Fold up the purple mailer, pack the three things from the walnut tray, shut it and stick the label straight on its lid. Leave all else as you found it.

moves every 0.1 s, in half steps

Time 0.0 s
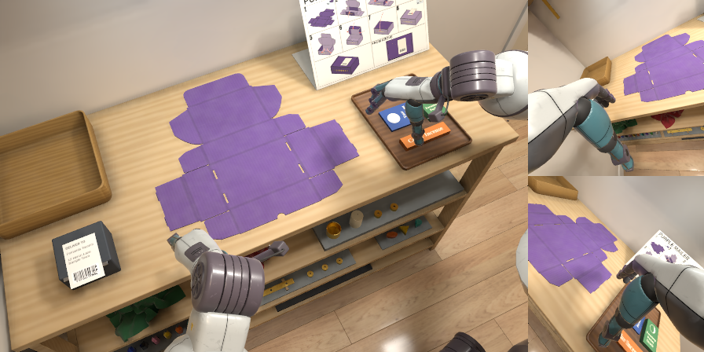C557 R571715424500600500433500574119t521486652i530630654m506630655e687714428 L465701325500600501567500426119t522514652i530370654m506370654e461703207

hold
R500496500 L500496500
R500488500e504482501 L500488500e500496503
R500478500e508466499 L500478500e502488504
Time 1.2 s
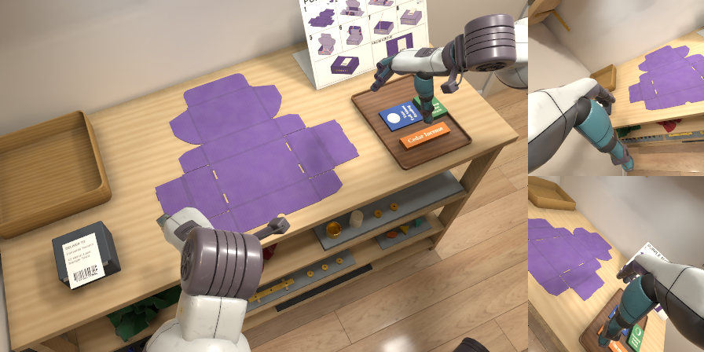C557 R571693424500600501433499574119t521486652i530630654m506630655e689690428 L466679325499600501567501426119t522514652i530370654m506370654e462689211

R500460500e502456497 L500460500e503464502
R500458500e502454497 L500458500e502462504
R500456500e502454497 L500458500e502462504
R500454500e502454497 L500456500e502460504
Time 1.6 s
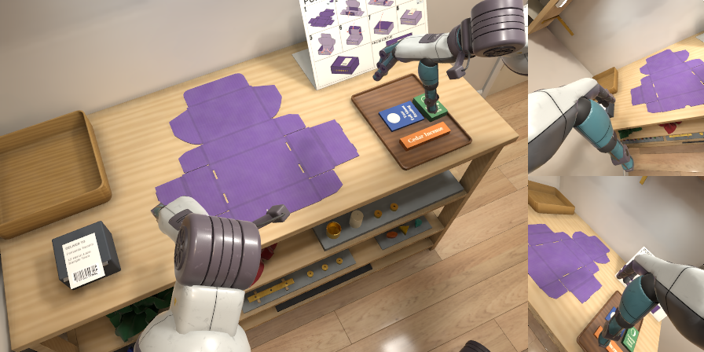C557 R571685423500600501433499574119t521486652i530630654m506630655e689681427 L465671325499600501567501426119t522514652i530370654m506370654e463681212

R500456500e505452496 L500456500e503458502
R500456500e505452496 L500454500e503458502
R500458500e506452495 L500458500e504458501
R500452500e504448495 L500452500e504456501
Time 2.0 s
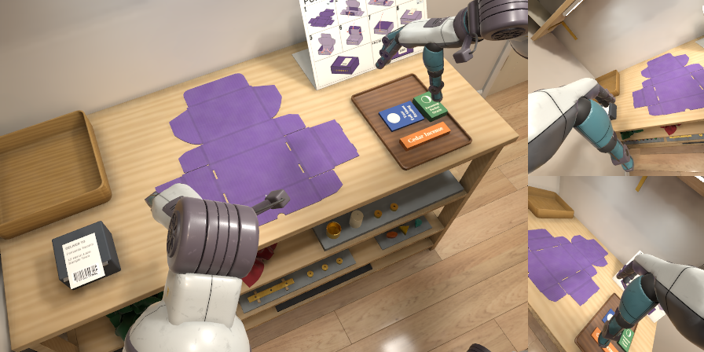C557 R571675424500600501433499574119t521486652i530630654m506630655e690671427 L466661325500600501567501426119t522514652i530370654m506370654e463673212

R500452500e506446495 L500452500e506454499
R500450500e508446493 L501450498e507452498
R501452498e508444493 L501452498e507452498
R500454500e509444492 L500452500e508452496
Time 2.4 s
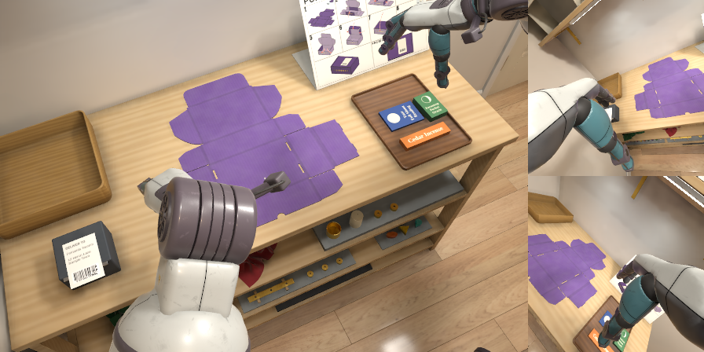C557 R571664423500600501433499574119t521486652i530630654m506630655e690660425 L466650325499600501567501426119t522514652i530370654m506370654e464663212

R500456500e510444490 L500456500e508454496
R500456500e510446490 L500458500e511456496
R500464500e511448488 L500466500e512458494
R500474500e514452485 L499476502e514462491
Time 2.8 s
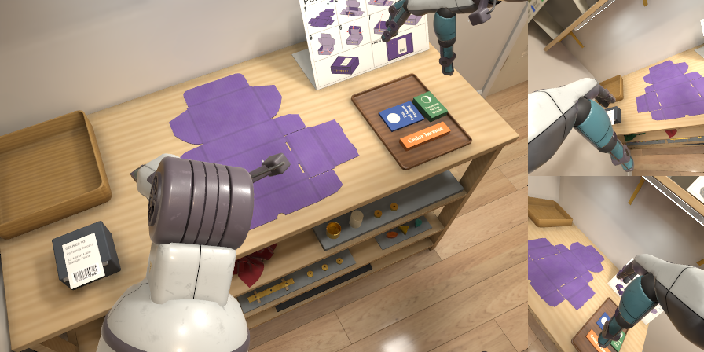C557 R571656424500600501433499574119t521486652i530630654m506630655e692648423 L466642325500600501567501426119t522514652i530370654m506370654e466653211

R500488500e511466488 L499488502e513476492
R500500500498500499500e506484492 L499500502498500499500e507492498
Le502504501
R497500500
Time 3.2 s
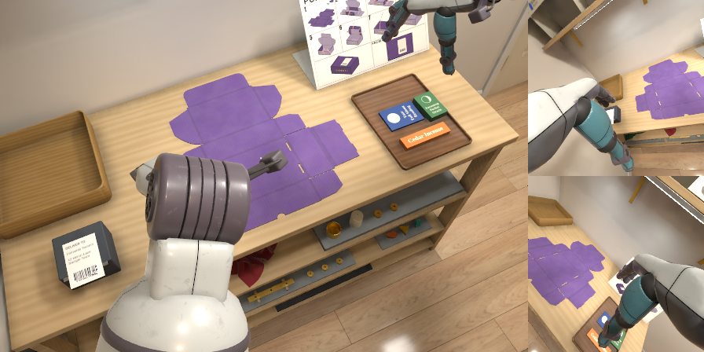C557 R571657423501600500433500574119t521486652i530630654m506630655e694644422 L465643325500600500567500426119t522514652i530370654m506370654e468651210

hold
R500494500
L503498500
L503534520
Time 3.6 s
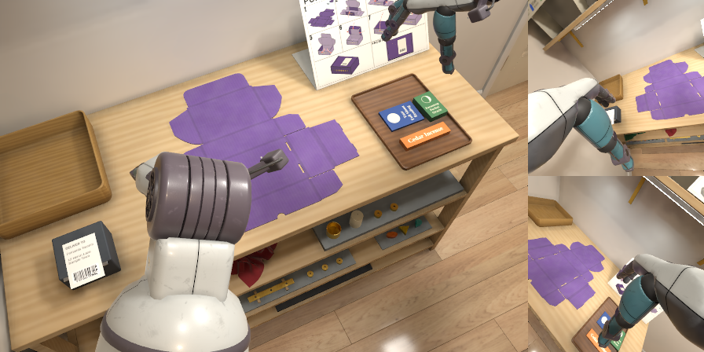C557 R571656424501600500433500574119t521486652i530630654m506630655e693644422 L465642325500600500567500426119t522514652i530370654m506370654e468651210

L505578544
L508608560
L508608560
L506574542
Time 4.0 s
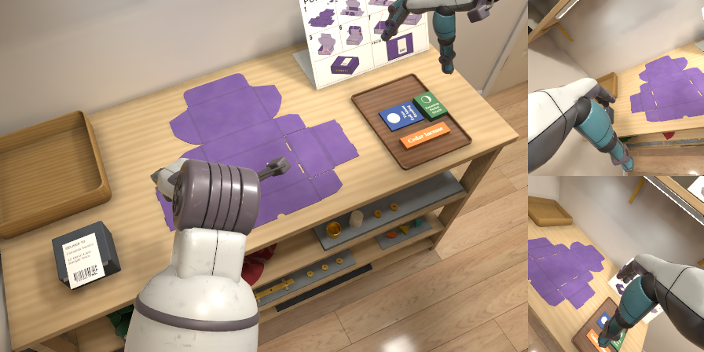C557 R571656424501600500433500574119t521486652i530630654m506630655e693644422 L467664337501600500567499426119t522514652i530370654m506370654e470660215

L505532516
hold
hold
L498500499
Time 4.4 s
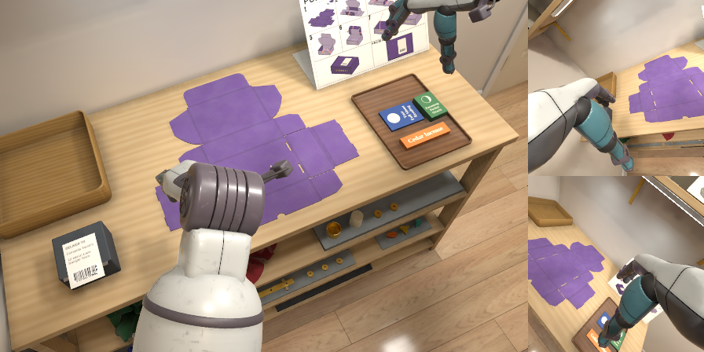C557 R571656423500600500433500574119t521486652i530630654m506630655e693644422 L467665338500600500567500426119t522514652i530370654m506370654e471662216

hold
R496502499499500502500
R492504494496500505500
R487506488492500507500e501500498
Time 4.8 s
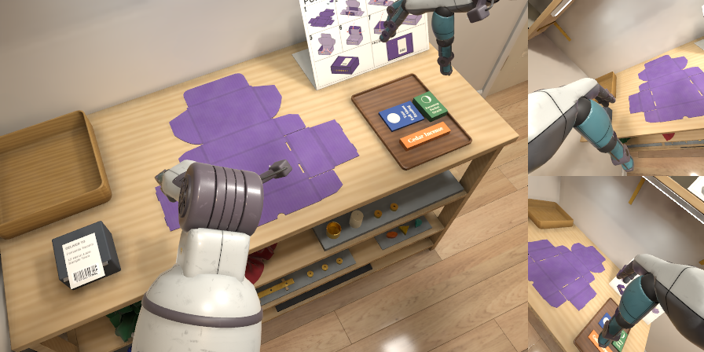C557 R570657423499600499433500574119t521486652i530630654m506630655e693644422 L467665338500600500567500426119t522514652i530370654m506370654e471662216

R482508484491500508500
R477510481490500510500e500502500
R473516475486500512500e500504500
R469514472482502514500e500504500
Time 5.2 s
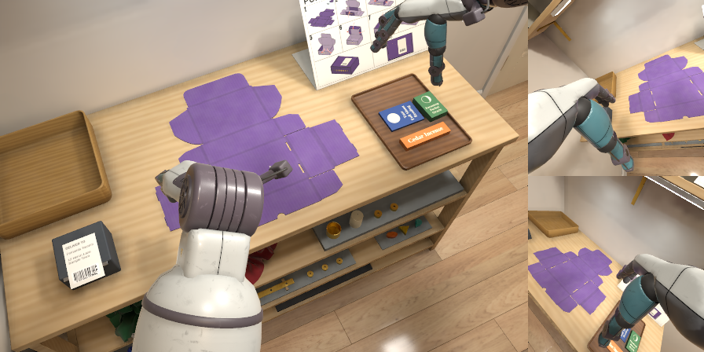C557 R564659418491599490433501574119t521486652i530630654m506630655e693645422 L467665338500600500567500426119t522514652i530370654m506370654e471663216

R465514467480502517500e501504498
R461516461476502519500e502506497
R459516457473502520500e502508497
R457514453469504522500e502508497
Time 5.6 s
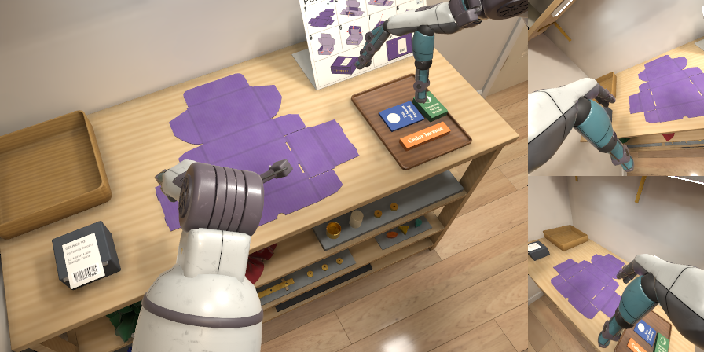C557 R555662409478594473434506575119t521486652i530630654m506630655e693646421 L467665338500600501567500426119t522514652i530370654m506370654e471662216

R457514451466504522500e502510497
R457510448461506523500e502512497
R455506444458506523500e502510497
R456504442452508524500e504514495
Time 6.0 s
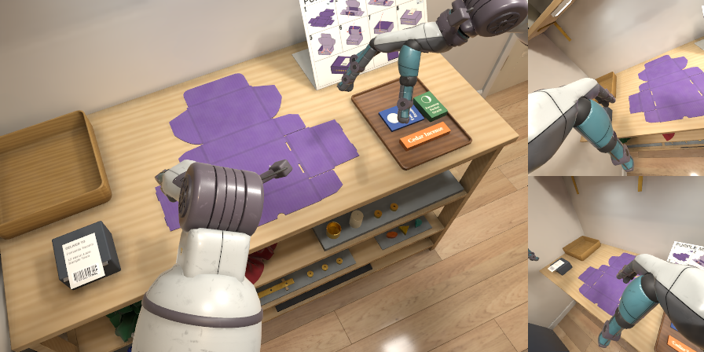C557 R545664396463579450435516574119t521486652i530630654m506630655e692648421 L467665338500600501567500426119t522514652i530370654m506370654e471662216

R456500442448510523500e504512495
R457496443443512523500e502514497
R459488447441512523500e502512497
R463488450437514521500e504516495
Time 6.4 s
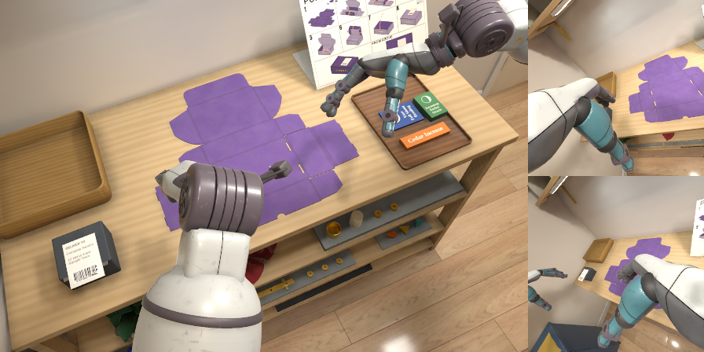C557 R536661384448547428437535569119t521486652i530630654m506630655e692651420 L467665338500600500567500426119t522514652i530370654m506370654e471663216

R465482457433516520500e502514494
R467480463428516519500e502516494
R472480474425518517500e502518494
R475476484422518517500e502518494
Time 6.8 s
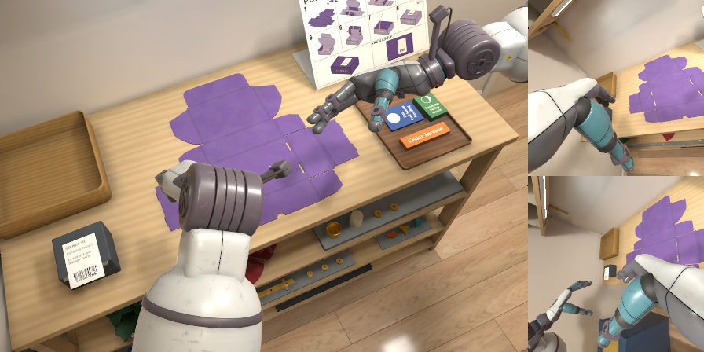C557 R529655377436501423438559552119t521486652i530630654m506630655e692654419 L467665338500600501567500426119t522514652i530370654m506370654e471662216

R478478496419520515500e503516492
R481482508418520514500e502518494
R486482519415520514500e502516494
R490492530413520513500e500520493
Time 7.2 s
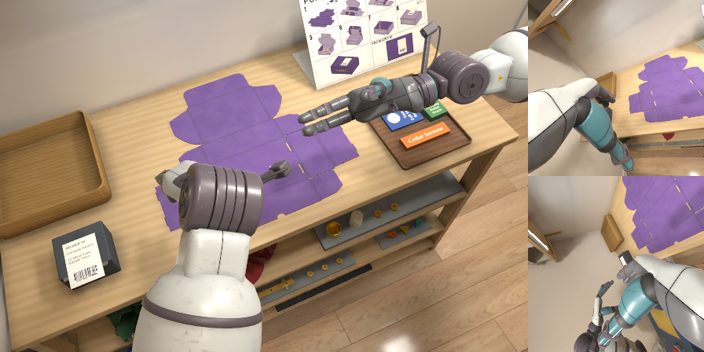C557 R525649380429454447436574520119t521486652i530630654m506630654e692657418 L467665338500600500567500426119t522514652i530370654m506370654e471662216

R492486544409522512500e499518494
R495486554405520514500e494518495
R496480566394522516500e487518498
R497464575382520522500e478518499
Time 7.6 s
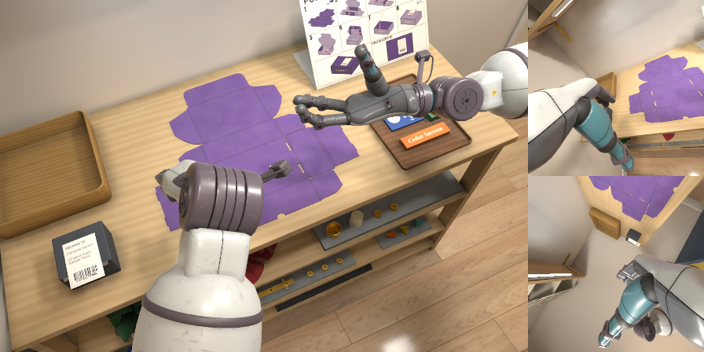C557 R524644391430429491430570486119t521486652i530630654m506630654e691661417 L467665338500600501567500426119t522514652i530370654m506370654e471662216

R494462575385516521500e472516501 L500500500
R491458566395512521500e466514502
R491460556400508520500e463512503
R491466546406506520500e462512504
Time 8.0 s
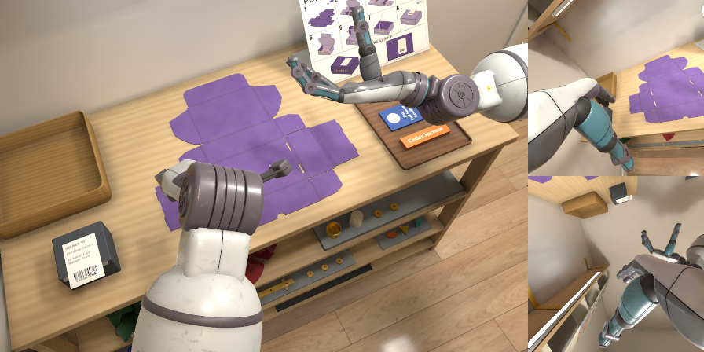C557 R523636408444437553419531451119t521486652i530630654m506630654e685664418 L467665338500600501567500426119t522514652i530370654m506370654e471662216

R491474536410504518500e462512504
R491480526414502516500e462510504
R490488517415502514500e462508504
R490500510419502512500e463508503
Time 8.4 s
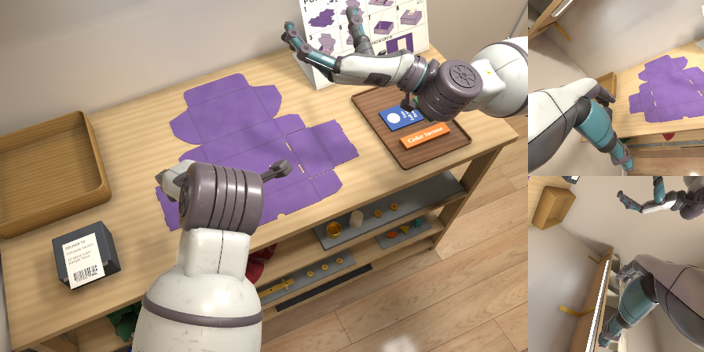C557 R522634416451475583416487447119t521486652i530630654m506630654e677666418 L467665338500600501567500426119t522514652i530370654m506370654e471662216

R492508504420502510500e464508501
R494516501421502509500e468506503
R495522496424504506500e469502505
R499528494426506502500e472498504
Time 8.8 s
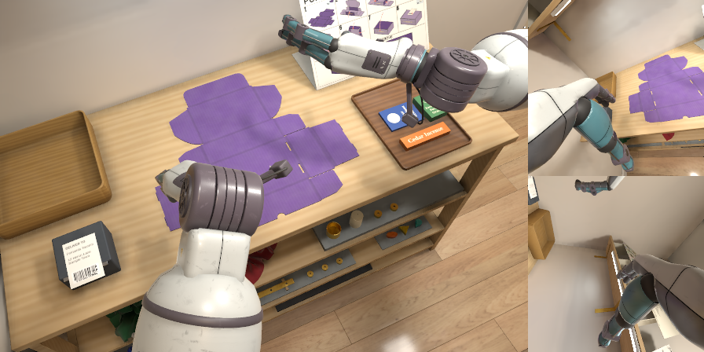C557 R521640417453521586417456466119t521486652i530630654m506630654e670668419 L467665338500600500567500426119t522514652i530370654m506370654e471663216

R504530495430510500500e475492504
R508540496431512499500e479490505
R511540498434516496500e482486507
R516540499438518494500e484484508
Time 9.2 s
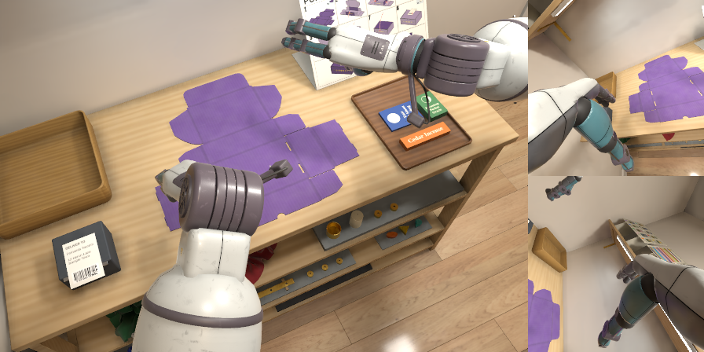C557 R523650415462564567415447503119t521486652i530630654m506630654e666666420 L467665338500600501567500426119t522514652i530370654m506370654e471662216

R518540499442522491500e486480509
R523542499446524489500e488482509
R526534499448524489500e490478507
R530532497452524487500e493480510
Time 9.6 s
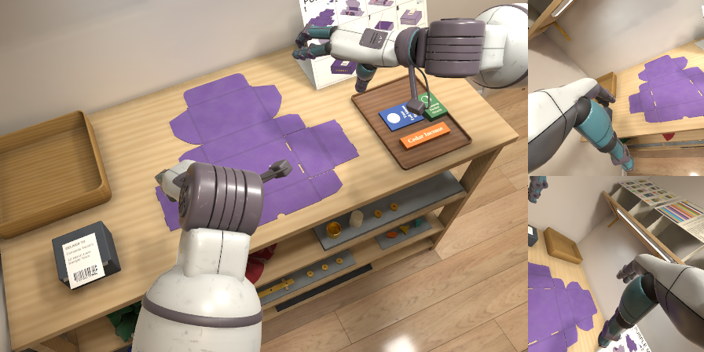C557 R529659414476587542416460536119t521486652i530630654m506630654e664662421 L467665338500600501567500426119t522514652i530370654m506370654e471662216

R531526498460524487500e493480510
R530524497462524487500e494482508
R528518496467524488500e495480506
R526514495470522490500e495482506
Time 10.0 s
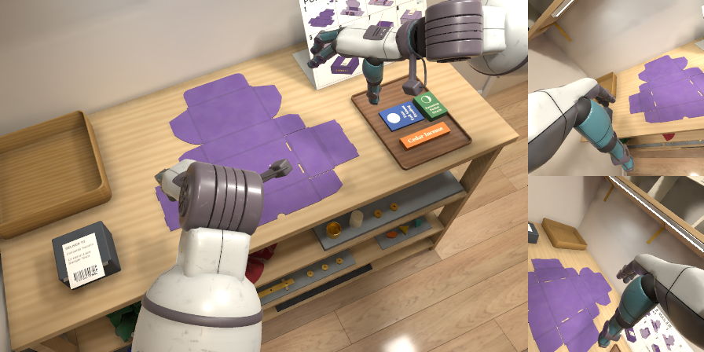C557 R535664413487596523421476556119t521486652i530630654m506630654e663658423 L467665338500600501567500426119t522514652i530370654m506370654e471662216

R526514495474520488500e495486506
R524512495478518489500e496488505
R521504495482514491500e498486503
R519506494483512492500e498490503
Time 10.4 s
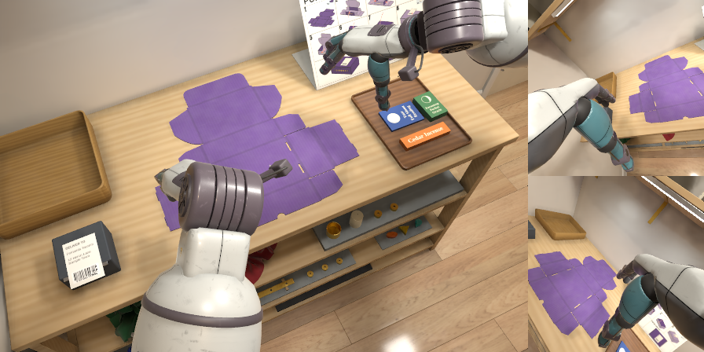C557 R541667410496600507428493569119t521486652i530630654m506630654e663655424 L467665338500600501567500426119t522514652i530370654m506370654e471662216

R516506495488512493500e498492503
R512500497492508494500
R508500499494506495500
R506502499495504496500
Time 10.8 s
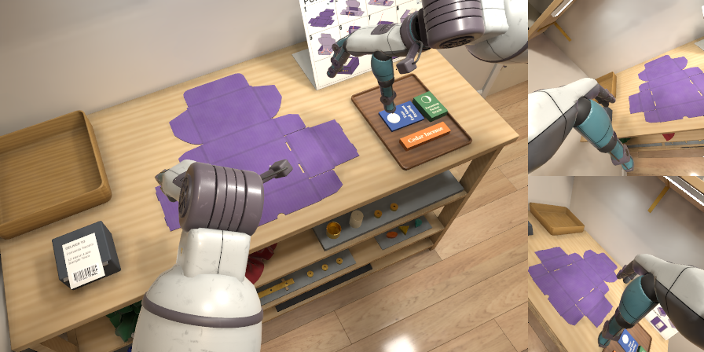C557 R543667410500600500432500574119t521486652i530630654m506630654e663654424 L467665338500600501567500426119t522514652i530370654m506370654e471662216

hold
hold
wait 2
B499504497
B497509493
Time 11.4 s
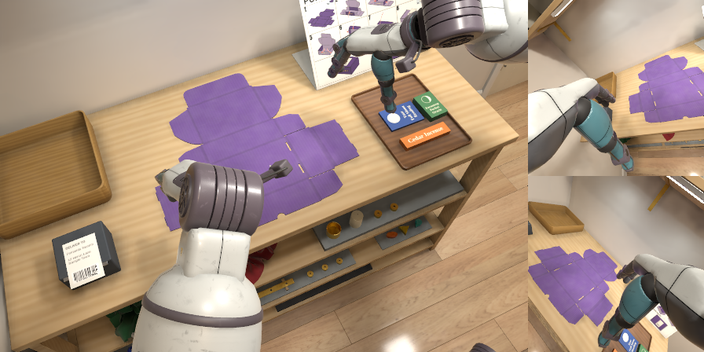C557 R544667410500600500433500574119t521486652i530630654m506630654e662654424 L467665338500600500567500426119t522514652i530370654m506370654e471662216

B494514489
B493518485
R499498494 B491523482
B490527478
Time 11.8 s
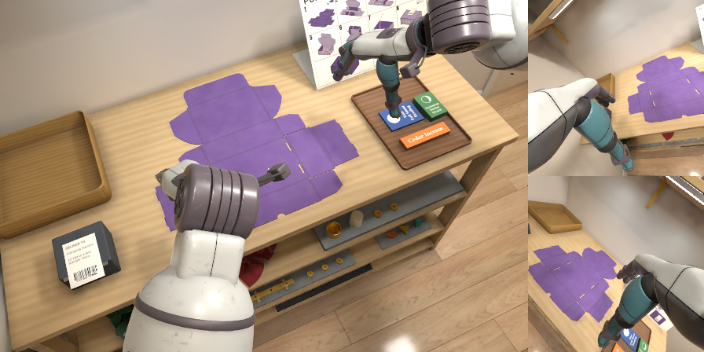C557 R546667407500600500435500576119t521486652i530630654m506630654e665654415 L467665338500600500565500424119t522514652i530370654m506370654e465662215

B488531476
B488534473
B487537471
B486538469
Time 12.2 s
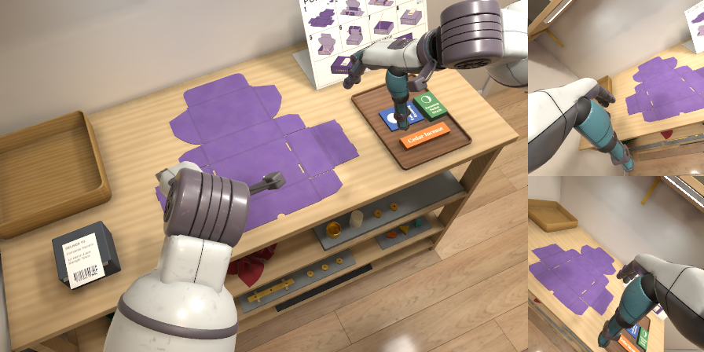C557 R549667400500600500441500581119t521486652i530630654m506630654e670654399 L466665337500600500559500419119t522514652i530370654m506370654e455662215

B486539469
B486539469
B486539469
B486538469
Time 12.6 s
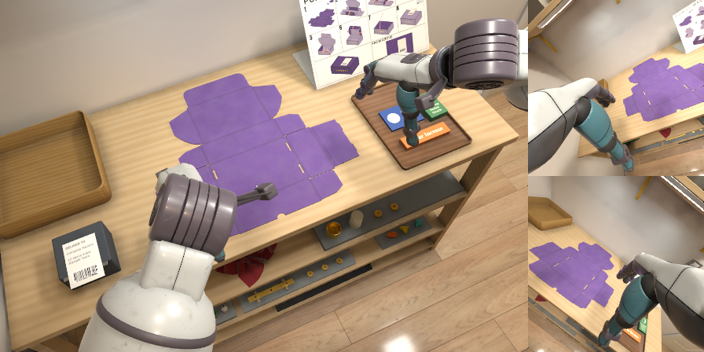C557 R553667391500600500448500586119t521486652i530630654m506630654e673654380 L464665336500600500551500414119t522514652i530370654m506370654e443662215

B487537471
B488534473
B489531475
B490527478
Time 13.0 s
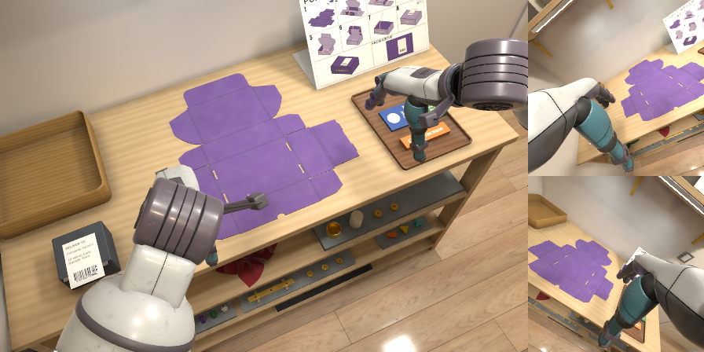C557 R556667382500600500456500590119t521486652i530630654m506630654e675654362 L463665335500600501543500410119t522514652i530370654m506370654e432662217

B491523481
B493519485
B494515489
B496509493
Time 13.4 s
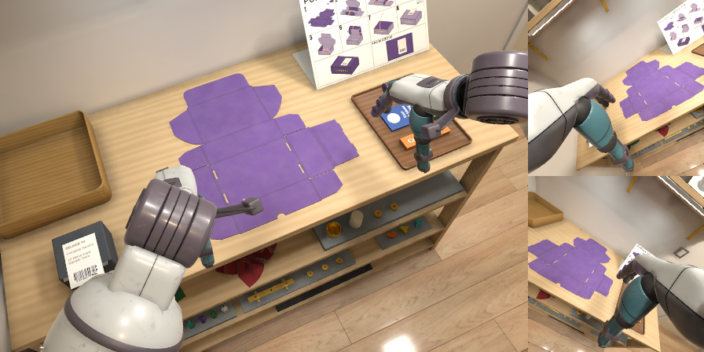C557 R558667377500600500461500592119t521486652i530630654m506630654e675654352 L462665334500600501539500408119t522514652i530370654m506370654e426662218

B498504496
hold
hold
hold
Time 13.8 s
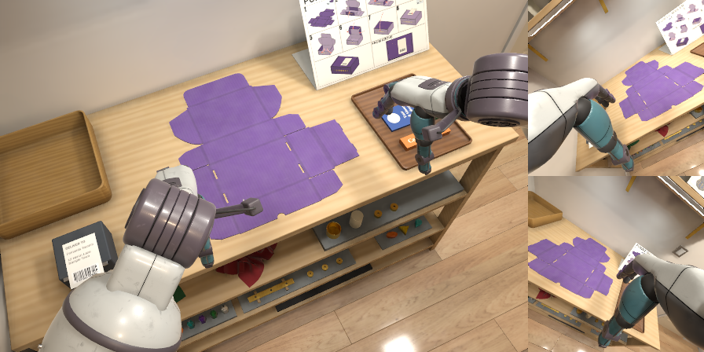C557 R559667377500600500461500592119t521486652i530630654m506630654e675654350 L463665335500600500538500408119t522514652i530370654m506370654e425662218

hold
hold
R487532530498500499500 L483532532498500499500t500498501i500502501m500503500
R474564565496500499500 L470566567496500499500t500494502i500504501m500502500
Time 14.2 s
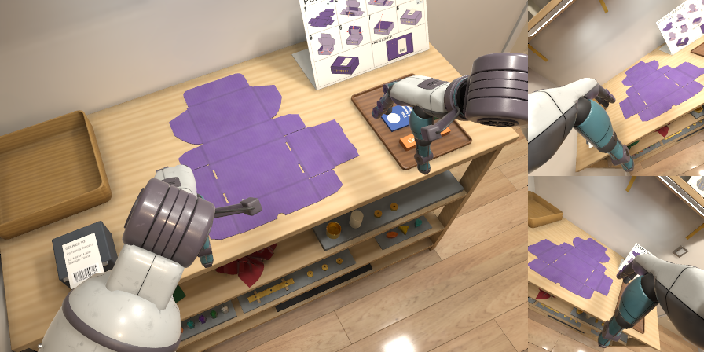C557 R558668378500600500461500592119t521486652i530630654m506630654e675655350 L461666336500600500539500408119t522513652i530371654m506370654e426663219

R467586585494500498500 L462588589494500498500t500499500i500501500m500501500
R466584587496500499500 L458584591496500499500t500498500i500502500m500503500
R466580582498500499500e472522501 L460582585498500499500t500496500i500504500m500505500
R470578577498500499500 L460582580498500499500t500494501i500507501
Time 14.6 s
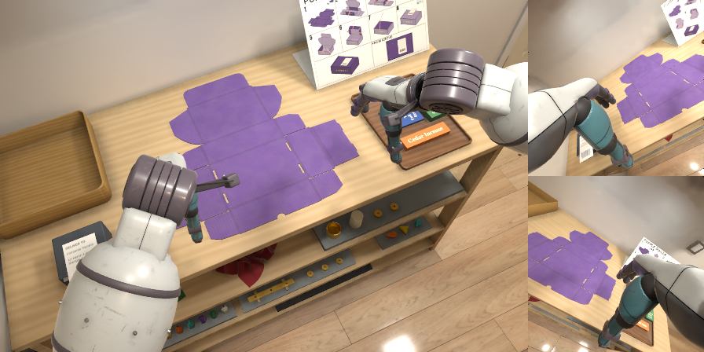C557 R552684393502600496461505592119t521486652i530630654m506630654e668661351 L454682352502600496538495408116t522510653i530374654m506373654e431670229

R470576577498500499500 L460580580498500499500t500494500m500505500
R468582581497500500500 L461582583497500500500t500495500i500505500m500505500
R465584584497500500500 L461586586497500500500t500496500m500505500
R468582583e449518505 L458584586497498500500t500496500i500503499m500505500e532512561
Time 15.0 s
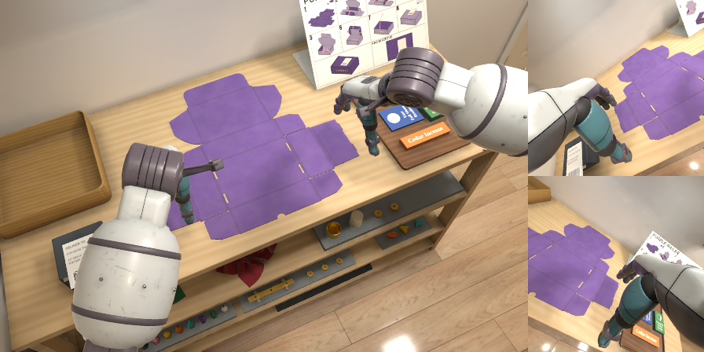C557 R545703411504600492461509592119t521486652i530630654m506630654e659666351 L445701371504600492538491408100t522502653i530382655m506380654e437675241

R469580582500502500500e445514504 L460584585t500496500i500504500m500505500
R469578579498502499500e438512504 L461580583500500500500t500493501m500502500
R466580579497500500500e429514505 L463582580498500499500t500483501i500510501m500505500
R466580582e423512503 L462582579497500500500t500499500i500501500m500501500
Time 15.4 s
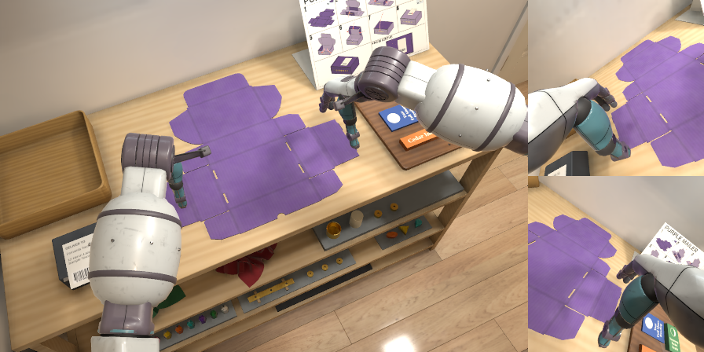C557 R538719427505599488461512591119t521486652i530630654m506630654e645668353 L437717388506599489538488408088t522494654i530387655m506385654e445676256

R468580583500500500500e416508502 L462584579499500502500t500494500i500504500m500503500
R470572577498500499500 L465574574499500502500t499509499i500496499m499500500
R483550547 L478550546m499500500
R492518517 L491518518m500499500
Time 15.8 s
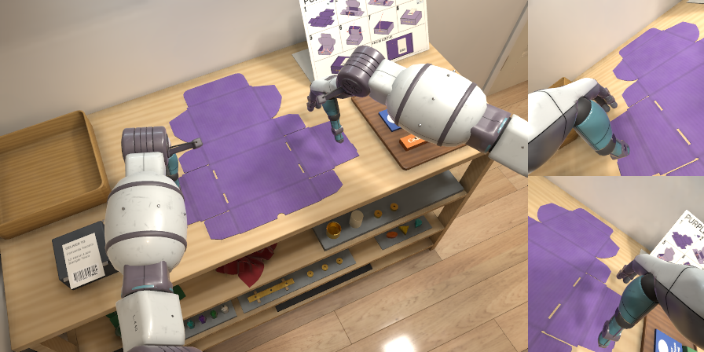C557 R533734442506599485461516591119t521486652i530630654m506630654e628669353 L431733402507599486538484409088t521495653i530388654m505387654e455674272

R502496501
hold
hold
hold
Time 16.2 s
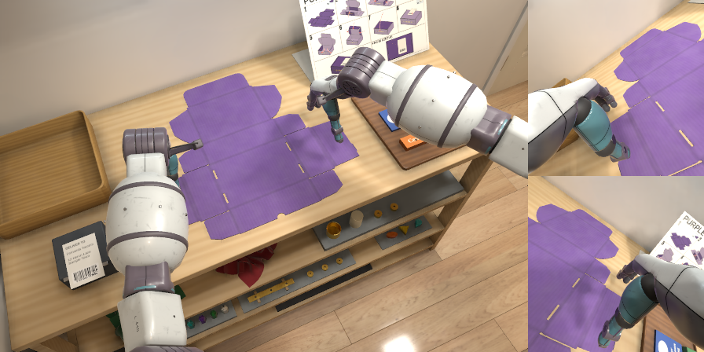C557 R533733441505599487461514591119t521486652i530630654m506630654e629669353 L431732402505599487538486409091t521498653i530387654m506386654e455674272

hold
hold
R500498500 L500496500
R500498503 L500496503
